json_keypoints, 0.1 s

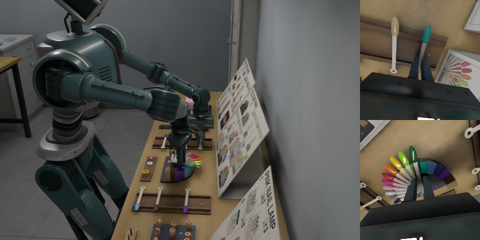R 378 -6 52, 0 0 -100, -31 -95 0, 17. L 444 206 27, 0 1 -100, 100 -1 0, 8. Base. Camera 486 -1242 781, -8 91 -41, 100 8 -1
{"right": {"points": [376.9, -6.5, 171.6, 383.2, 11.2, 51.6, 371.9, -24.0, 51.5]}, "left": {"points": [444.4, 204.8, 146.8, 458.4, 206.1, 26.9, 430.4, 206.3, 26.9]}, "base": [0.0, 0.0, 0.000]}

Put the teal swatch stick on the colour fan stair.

{"right": {"points": [375.4, -8.1, 183.6, 382.0, 9.5, 63.6, 370.0, -25.5, 63.5]}, "left": {"points": [443.2, 201.0, 159.9, 453.2, 201.9, 39.9, 433.3, 202.8, 39.9]}, "base": [-0.1, -0.2, 0.000]}
